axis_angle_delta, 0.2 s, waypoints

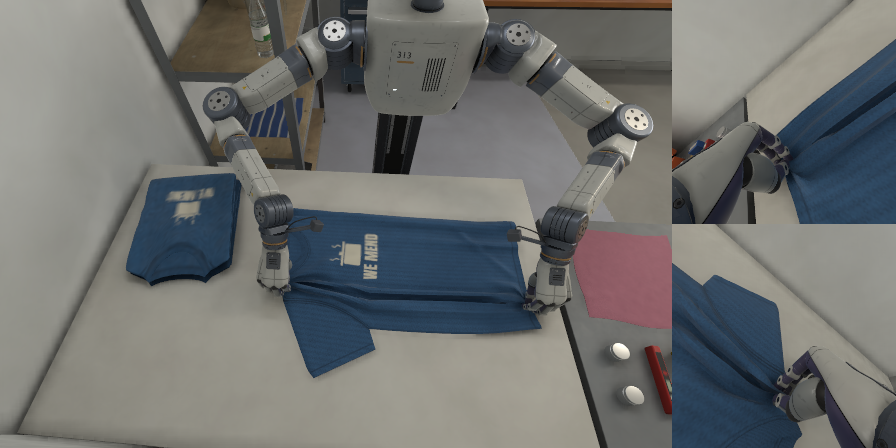R 627 -322 817, 1 0 -100, 100 0 1, 2, tips 15 35 125, 22 52 126, 5 52 127, -13 47 122, -28 49 109. L 626 295 816, 1 0 -100, -100 0 -1, 0, tips 15 -51 119, 22 -58 126, 4 -55 125, -12 -50 122, -28 -52 109. Base. Camera 950 -146 1641, -54 -6 -84, -8 100 -2

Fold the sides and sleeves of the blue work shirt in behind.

right position: -0.1 0.0 -0.1; rotation: -0.12 0.82 0.56 0.2; gripper: 0.0; thumb: 0.5 4.1 -2.2; index: -0.3 -2.5 -1.3; middle: 0.0 -1.5 -0.8; ring: 0.0 0.0 0.0; little: 0.0 0.0 0.0
left position: 0.0 0.0 -0.1; rotation: 0.27 0.96 0.03 0.5; thumb: 0.5 -2.2 -1.4; index: -0.2 2.3 -1.0; middle: 0.1 1.0 -0.5; ring: 0.0 -0.1 0.0; little: 0.0 0.0 0.0
base: 0.0 0.0 0.0
